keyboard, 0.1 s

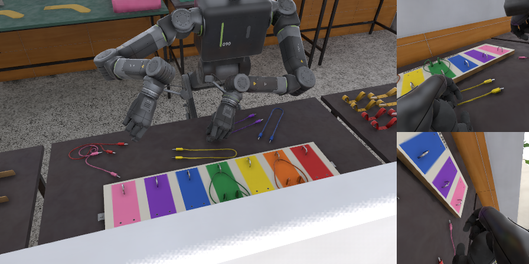R -217 642 743, -55 84 -1, 1 -1 -100, 13, tips 17 27 106, 18 67 107, 6 44 74, -10 40 66, -21 39 59. L 21 719 810, -50 85 -15, -1 17 98, 13, tips 17 -27 107, 17 -67 108, 6 -43 74, -10 -41 66, -21 -39 60. Base. Camera 748, -1 65 76, 100 1 0

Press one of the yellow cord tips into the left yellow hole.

R> a2 f1 s1 L> a2 f1 s1 B 1 -20 -0.1
